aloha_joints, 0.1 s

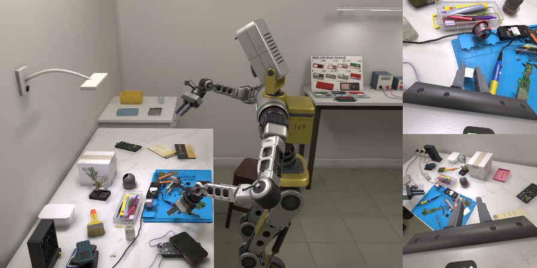R joints 29 64 -19 118 -99 57 -8, 491 -230 297, 61 55 -57, 67 -74 0, 30. L joints 10 64 -42 111 31 -32 -149, 449 274 50, 66 -26 -71, -37 -93 0, 21. Torso joints 433. Base. Camera 188 1609 991, 9 -91 -40, -99 -10 0
[0.168, 1.123, -0.729, 1.940, 0.547, -0.559, -2.599, 0.19, 0.511, 1.112, -0.329, 2.053, -1.723, 0.990, -0.131, 0.27, 0.433, 0.000, 0.000, 0.000]

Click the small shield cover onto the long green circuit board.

[0.150, 1.114, -0.714, 1.964, 0.494, -0.591, -2.540, 0.16, 0.509, 1.113, -0.328, 2.053, -1.723, 0.988, -0.132, 0.27, 0.434, 0.000, 0.000, 0.000]
